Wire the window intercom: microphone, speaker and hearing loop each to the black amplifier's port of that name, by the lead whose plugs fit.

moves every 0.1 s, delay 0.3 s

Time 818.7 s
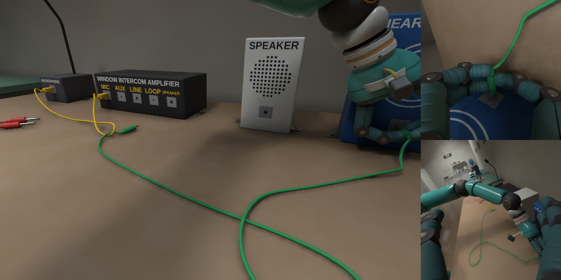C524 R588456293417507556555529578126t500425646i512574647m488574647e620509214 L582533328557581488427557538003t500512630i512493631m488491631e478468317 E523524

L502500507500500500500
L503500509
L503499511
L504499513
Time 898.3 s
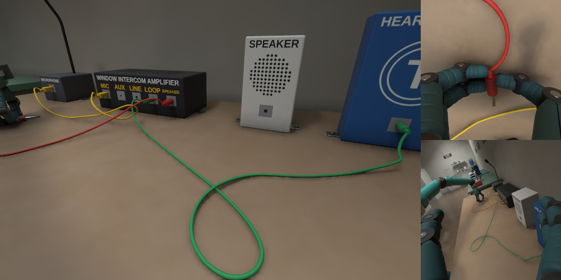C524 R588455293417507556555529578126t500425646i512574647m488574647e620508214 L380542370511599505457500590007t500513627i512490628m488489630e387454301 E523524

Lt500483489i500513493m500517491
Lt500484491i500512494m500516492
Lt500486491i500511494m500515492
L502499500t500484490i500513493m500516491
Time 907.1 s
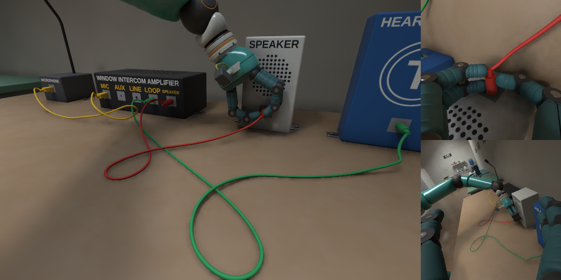C524 R588456293417507556555529578126t500425646i512574647m488574647e620508214 L529532352557581487429556543013t500516628i512486629m488486630e435461324 E523524

L494494498
L489487495501500500500t500499499
L485480488504499500500
L483476480508497499500
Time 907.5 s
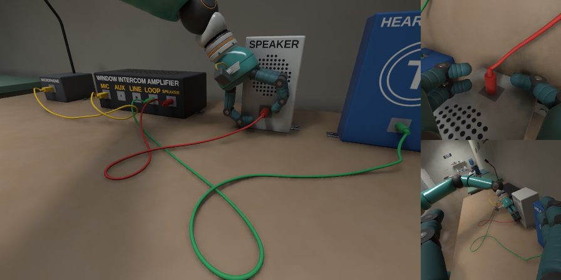C524 R588456293417507556555529578126t500425646i512574647m488574647e620508214 L529532353557581487429556543047t500533631i512469630m488469630e435461324 E523524

L484474473511496498500
L484474469513496498500e471459483
L485474468514496498500
L486475468513496497500
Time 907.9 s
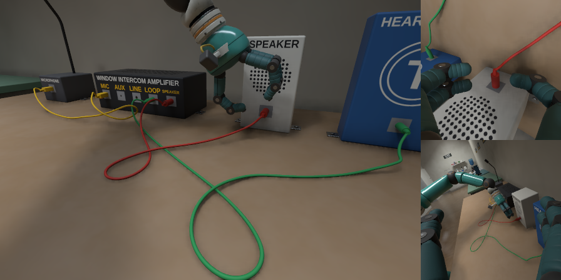C524 R588456293417507556555529578126t500425646i512574647m488574647e620508214 L522523346558581496429553545046t500532630i512469631m488469630e425453321 E523524

L488480472511496497500
L491484478508497498500
L495491488505498499500
hold
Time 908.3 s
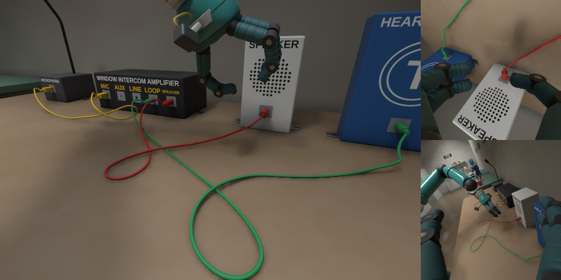C524 R588456293417506556555529578126t500425646i512574647m488574647e620508214 L516512333562577516428547551046t500532630i512469631m488469630e414437314 E523524

hold
hold
hold
hold
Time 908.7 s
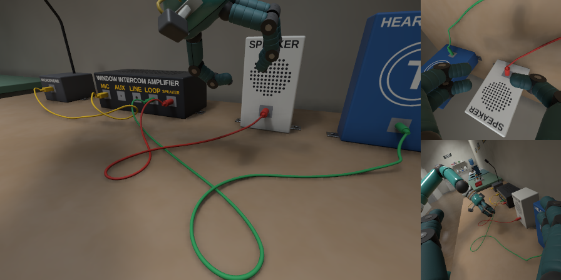C524 R588456293417507556555529578126t500425646i512574647m488574647e620508214 L514509329562575522427545552046t500532630i512469631m488469630e409436311 E523524

hold
hold
hold
hold
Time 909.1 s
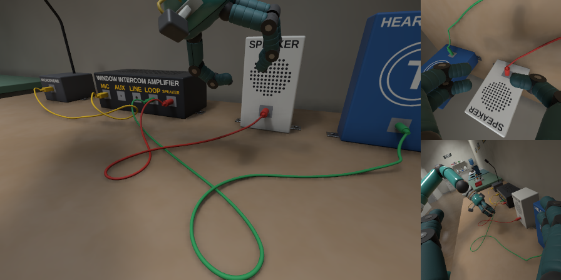C524 R588456293417507556555529578126t500425646i512574647m488574647e620508214 L514509329562575522427545552046t500532630i512469631m488469630e410435311 E523524

hold
hold
hold
hold
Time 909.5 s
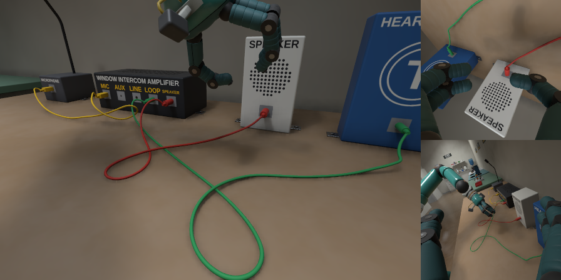C524 R588456293417507556555529578126t500425646i512574647m488574647e620508214 L514509329562575522427545552046t500532630i512469631m488469630e410436311 E523524

done
